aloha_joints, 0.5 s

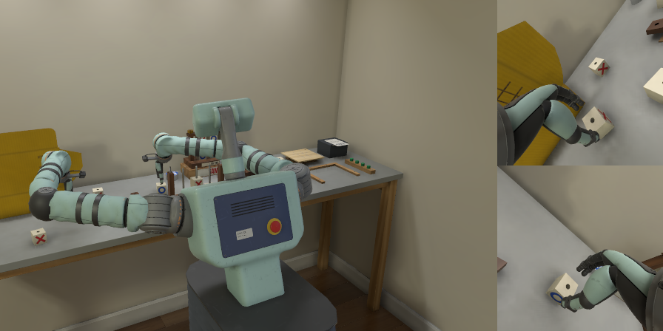R joints 114 19 -70 57 86 -101 106, 697 57 865, 0 0 -100, 98 -20 0, 52, tips 12 7 105, 18 71 106, 3 72 105. L joints 78 88 -50 85 109 -67 26, 653 418 863, 0 0 -100, -98 19 0, 52, tips 13 -7 105, 18 -72 106, 4 -72 106. Torso joints 92. Base. Camera -930 544 1526, 82 -46 -34, -48 -88 2
[1.359, 1.542, -0.866, 1.483, 1.896, -1.178, 0.451, 0.65, 0.013, -0.007, 0.105, 0.018, -0.072, 0.106, 0.004, -0.072, 0.106, 1.987, 0.337, -1.220, 1.002, 1.501, -1.769, 1.841, 0.65, 0.012, 0.007, 0.105, 0.018, 0.071, 0.106, 0.003, 0.072, 0.105, 0.092, 0.000, 0.000, 0.000]

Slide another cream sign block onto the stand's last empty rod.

[1.361, 1.540, -0.866, 1.483, 1.895, -1.180, 0.453, 0.65, 0.013, -0.007, 0.105, 0.018, -0.072, 0.106, 0.004, -0.072, 0.106, 1.969, 0.337, -1.227, 1.014, 1.486, -1.761, 1.855, 0.65, 0.012, 0.007, 0.105, 0.018, 0.071, 0.106, 0.004, 0.072, 0.105, 0.092, 0.000, 0.000, 0.000]
